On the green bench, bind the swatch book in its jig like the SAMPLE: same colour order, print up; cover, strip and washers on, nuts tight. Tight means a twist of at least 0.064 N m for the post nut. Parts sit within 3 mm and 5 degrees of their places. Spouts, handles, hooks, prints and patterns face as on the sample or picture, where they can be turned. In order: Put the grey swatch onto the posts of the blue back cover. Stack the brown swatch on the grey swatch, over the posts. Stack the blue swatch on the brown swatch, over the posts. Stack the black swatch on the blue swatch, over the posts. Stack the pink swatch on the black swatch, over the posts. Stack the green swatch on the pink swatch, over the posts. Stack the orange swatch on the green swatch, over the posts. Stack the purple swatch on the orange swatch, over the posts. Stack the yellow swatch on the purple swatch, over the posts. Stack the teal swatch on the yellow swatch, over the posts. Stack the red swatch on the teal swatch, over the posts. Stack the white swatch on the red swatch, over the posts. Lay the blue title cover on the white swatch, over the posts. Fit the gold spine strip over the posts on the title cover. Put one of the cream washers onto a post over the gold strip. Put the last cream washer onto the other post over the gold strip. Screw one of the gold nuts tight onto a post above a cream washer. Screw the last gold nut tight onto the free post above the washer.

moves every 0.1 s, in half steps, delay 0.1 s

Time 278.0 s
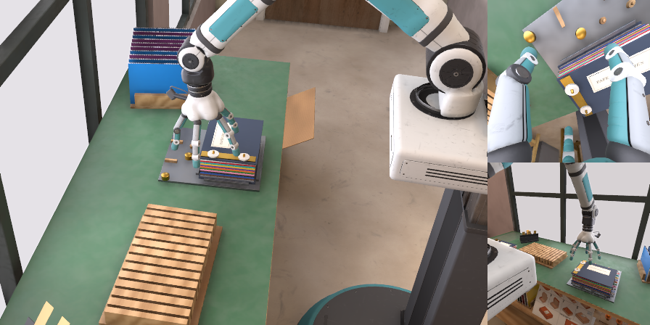C538 R490740579515599498599486504158t500412648i587472646m552572647r448571647l413472646e552606565

hold
R501498502t500505500i498501500m499499500r501499500l502501500
R496498500500492500500t500508500i495502500m497496500r503496500l506502500
R488500499498484501500t500510500i492503500m495493500r505494500l508503500
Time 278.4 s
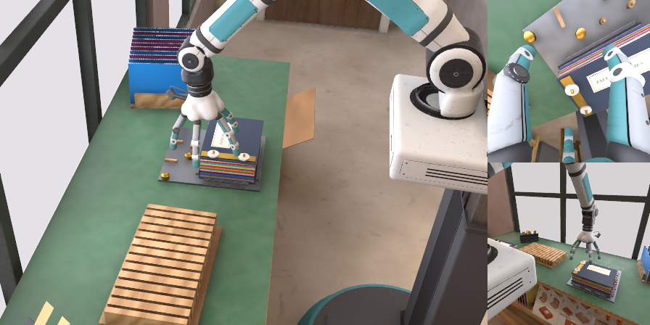C538 R490740579515599498599486505158t500413647i584473647m552572647r448572647l415473647e552606565

R484500498497480503500t500510500i491503500m494492500r506492500l509503500
R482498499497478503500t500508499i490503499m494492499r506492499l509503499
R479496498497474503500t500506499i490503499m494492499r506492499l510503499
R477498497497470503500t500504500i490503500m494492500r506492500l510503500
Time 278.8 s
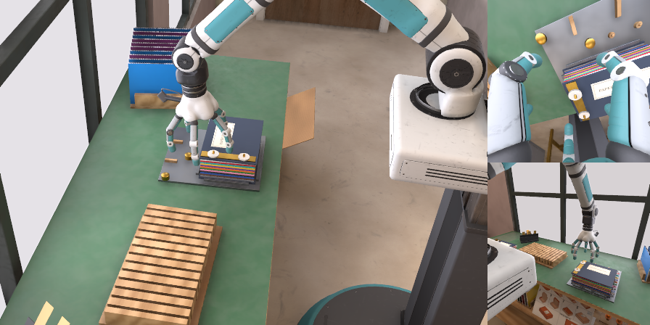C538 R486740578513599499597487521135t500425647i572477647m545561647r456561647l427477647e551608565

R474498496497466503500t500505500i490503500m494492500r506492500l510503500
R472498497497464503500t500506500i490503500m494492500r506491500l511503500
R470498496498464505500t500507500i489504500m493491500r507491500l511504500
R472500495498464505500t500508500i489504500m493491500r507491500l511504500
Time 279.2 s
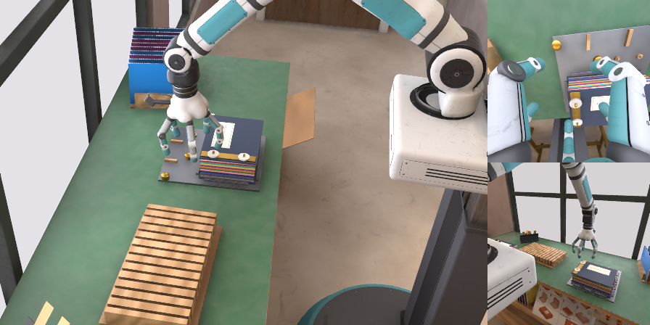C538 R480740577511599500589490545114t500432646i560480646m538552647r463551647l440480646e549610564

R472498495496462506500t500508500i489504500m493491500r507491500l511504500
R470498496496462506500t500508500i489503500m493491500r507490500l511503500
R471498498498464505500t500508500i489503500m493490500r507490500l511503500
R472498497498466505500t500509500i489503500m493490500r507490500l511503500
